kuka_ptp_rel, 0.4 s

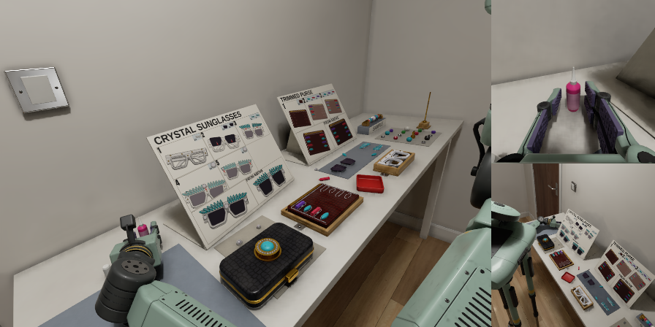R joints -40 58 64 78 73 52 56, 909 -163 29, 37 -88 -29, -92 -38 0, 40. Torso joints 593. Base. Camera 595 309 401, 8 -92 -39, -99 -4 -10

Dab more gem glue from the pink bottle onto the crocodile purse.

PTP_REL {A1 -0.21, A2 -0.06, A3 0.23, A4 0.44, A5 0.43, A6 -0.53, A7 -0.61}
GRIP(30.4)
